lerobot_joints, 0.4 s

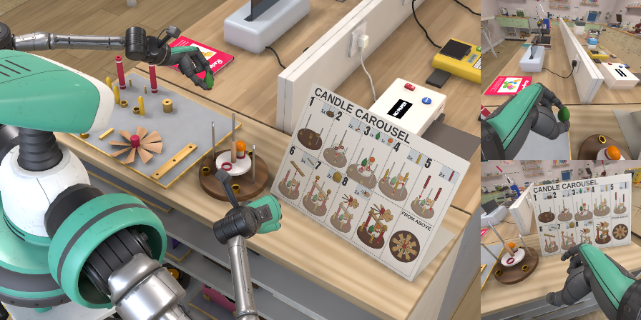R joints 17 65 -34 138 -153 51 -83, 423 -106 123, 18 65 -74, 97 -26 1, 51, tips 15 1 124, 15 92 126, 6 44 74, -10 40 66, -21 39 60. L joints 99 73 -101 106 62 -38 91, 587 265 193, 29 -57 -77, -88 -48 2, 13, tips 15 -26 124, 15 -64 126, 6 -44 63, -10 -41 57, -22 -41 51. Torso joints 304. Base. Camera -289 -935 1277, 47 57 -68, 77 -64 -1
{"right_j1.pos": 17.4, "right_j2.pos": 64.6, "right_j3.pos": -34.3, "right_j4.pos": 138.5, "right_j5.pos": -152.6, "right_j6.pos": 51.5, "right_j7.pos": -83.1, "right_grip.pos": 54, "right_thumb_x.pos": 15.4, "right_thumb_y.pos": 1.2, "right_thumb_z.pos": 124.3, "right_index_x.pos": 15.2, "right_index_y.pos": 91.7, "right_index_z.pos": 125.8, "right_middle_x.pos": 6.2, "right_middle_y.pos": 43.7, "right_middle_z.pos": 74.3, "right_ring_x.pos": -9.7, "right_ring_y.pos": 40.1, "right_ring_z.pos": 66.3, "right_little_x.pos": -21.4, "right_little_y.pos": 39.1, "right_little_z.pos": 59.8, "left_j1.pos": 99.5, "left_j2.pos": 72.6, "left_j3.pos": -101.3, "left_j4.pos": 106.4, "left_j5.pos": 62.1, "left_j6.pos": -38.1, "left_j7.pos": 91.5, "left_grip.pos": 13, "left_thumb_x.pos": 14.7, "left_thumb_y.pos": -26.3, "left_thumb_z.pos": 124.0, "left_index_x.pos": 15.5, "left_index_y.pos": -63.8, "left_index_z.pos": 125.6, "left_middle_x.pos": 6.5, "left_middle_y.pos": -44.4, "left_middle_z.pos": 63.5, "left_ring_x.pos": -9.7, "left_ring_y.pos": -41.0, "left_ring_z.pos": 57.0, "left_little_x.pos": -21.8, "left_little_y.pos": -41.2, "left_little_z.pos": 51.4, "t1.pos": 304.5, "forward.pos": 0.0, "left.pos": 0.0, "turn_left.pos": 0.0}

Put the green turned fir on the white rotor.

{"right_j1.pos": 17.3, "right_j2.pos": 64.5, "right_j3.pos": -34.4, "right_j4.pos": 138.4, "right_j5.pos": -152.7, "right_j6.pos": 51.4, "right_j7.pos": -83.2, "right_grip.pos": 53, "right_thumb_x.pos": 15.4, "right_thumb_y.pos": 1.3, "right_thumb_z.pos": 123.8, "right_index_x.pos": 15.3, "right_index_y.pos": 91.9, "right_index_z.pos": 125.8, "right_middle_x.pos": 6.2, "right_middle_y.pos": 44.0, "right_middle_z.pos": 74.7, "right_ring_x.pos": -9.8, "right_ring_y.pos": 39.4, "right_ring_z.pos": 65.9, "right_little_x.pos": -20.8, "right_little_y.pos": 39.1, "right_little_z.pos": 60.3, "left_j1.pos": 98.2, "left_j2.pos": 62.3, "left_j3.pos": -99.5, "left_j4.pos": 122.8, "left_j5.pos": 39.2, "left_j6.pos": -67.6, "left_j7.pos": 133.7, "left_grip.pos": 0, "left_thumb_x.pos": 16.0, "left_thumb_y.pos": -41.3, "left_thumb_z.pos": 120.3, "left_index_x.pos": 17.6, "left_index_y.pos": -49.8, "left_index_z.pos": 121.6, "left_middle_x.pos": 6.4, "left_middle_y.pos": -45.2, "left_middle_z.pos": 62.8, "left_ring_x.pos": -10.7, "left_ring_y.pos": -42.5, "left_ring_z.pos": 55.6, "left_little_x.pos": -21.4, "left_little_y.pos": -41.0, "left_little_z.pos": 51.2, "t1.pos": 305.1, "forward.pos": -0.2, "left.pos": -0.1, "turn_left.pos": 0.0}
